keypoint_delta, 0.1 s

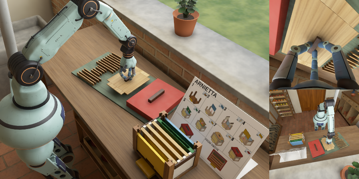R -35 1057 1302, 1 100 0, -73 0 69, 20, tips 0 -13 150, 15 12 148, -16 12 148. Base. Camera 1131, 0 66 75, 100 0 0

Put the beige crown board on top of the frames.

R502459495489500510511500490t500528483i490479490m510479491 B500500500
